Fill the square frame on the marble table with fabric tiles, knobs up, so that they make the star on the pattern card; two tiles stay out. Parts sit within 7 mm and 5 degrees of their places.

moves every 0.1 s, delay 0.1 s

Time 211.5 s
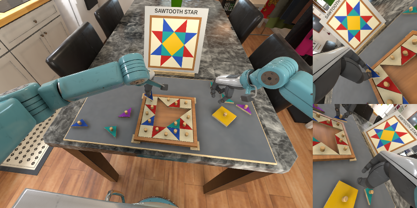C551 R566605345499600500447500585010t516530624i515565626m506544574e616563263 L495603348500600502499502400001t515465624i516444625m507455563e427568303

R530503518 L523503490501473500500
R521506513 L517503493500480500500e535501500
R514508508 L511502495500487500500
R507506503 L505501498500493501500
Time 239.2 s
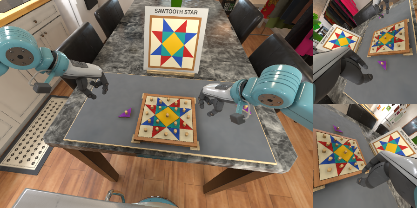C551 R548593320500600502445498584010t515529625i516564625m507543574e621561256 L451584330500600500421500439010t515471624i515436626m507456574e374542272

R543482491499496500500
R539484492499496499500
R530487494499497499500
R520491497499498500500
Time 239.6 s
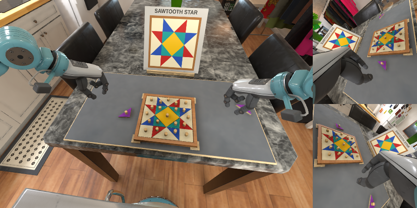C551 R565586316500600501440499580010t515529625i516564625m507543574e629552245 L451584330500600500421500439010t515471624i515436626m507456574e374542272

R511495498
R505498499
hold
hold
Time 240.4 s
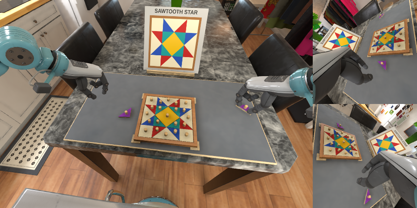C551 R570584315500600500439500579010t515529625i516564625m507543574e630551243 L451584330500600500421500439010t515471624i515436626m507456574e374542272

hold
hold
hold
hold
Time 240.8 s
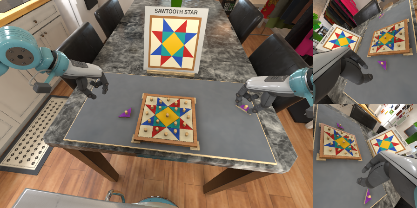C551 R570584315500600500439500579010t515529625i516564625m507543574e630551243 L451584330500600500421500439010t515471624i515436626m507456574e374542272

done
